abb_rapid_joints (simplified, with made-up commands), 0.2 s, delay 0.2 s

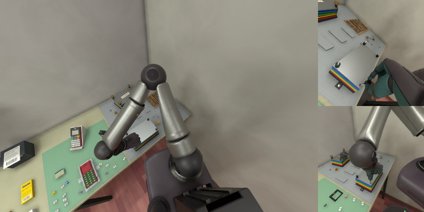R joints -12 54 70 123 114 -94 0, 260 220 980, 0 0 -100, 50 -86 0, 3, tips 15 33 124, 16 57 126, 6 45 63, -10 43 56, -22 42 51. Torso joints 760. Base. Camera 13 134 1637, 58 -17 -80, -28 -96 0
MoveAbsJ [-11.5,54.4,70.2,122.8,114.3,-93.9,0.2], v10, fine, tool0;
g_MoveTo 2.9;
Set_thumb [15.1,33.0,124.4];
Set_index [15.9,57.0,125.7];
Set_middle [6.4,45.0,63.1];
Set_ring [-9.8,42.8,55.6];
Set_little [-22.2,42.1,51.1];
Set_torso [759.8];
Set_base [0.0,0.0,0.0];

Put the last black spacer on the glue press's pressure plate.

MoveAbsJ [-12.2,55.1,69.3,122.0,113.6,-93.7,0.1], v20, fine, tool0;
g_MoveTo 0.0;
Set_thumb [17.1,46.0,120.5];
Set_index [18.0,44.6,121.6];
Set_ring [-9.8,42.9,55.3];
Set_little [-21.9,42.1,51.2];
